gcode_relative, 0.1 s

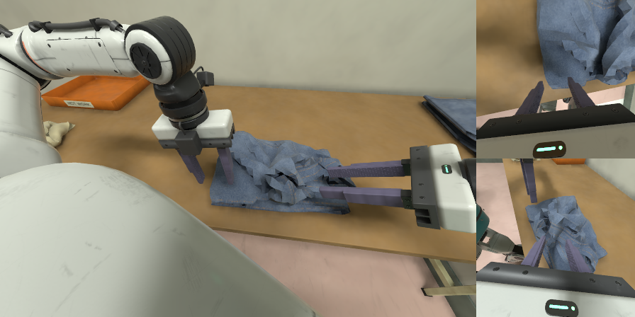R 404 -8 900, 0 77 -64, 100 0 0, 52. L 284 217 872, 7 -13 -99, 46 -87 14, 63. Base. Head 35 48. Camera 135 45 1184, 55 38 -74, 57 -82 0

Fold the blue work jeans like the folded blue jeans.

T1 G91 G1 X0.1 Y1.5 Z-0.8
T2 G91 G1 X-0.1 Y0.5 Z-5.1
